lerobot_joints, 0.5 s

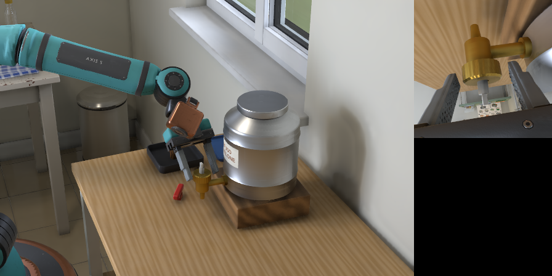R joints -1 -5 111 -47 58 81, 678 -126 965, 36 -61 -71, 86 51 -1, 60. Camera 767 -1520 1843, -5 87 -49, 100 5 -1
{"j1.pos": -1.2, "j2.pos": -4.8, "j3.pos": 111.1, "j4.pos": -46.9, "j5.pos": 57.9, "j6.pos": 80.7, "grip.pos": 54}

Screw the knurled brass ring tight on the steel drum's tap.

{"j1.pos": 2.4, "j2.pos": -8.2, "j3.pos": 114.4, "j4.pos": -40.6, "j5.pos": 43.9, "j6.pos": 62.1, "grip.pos": 54}
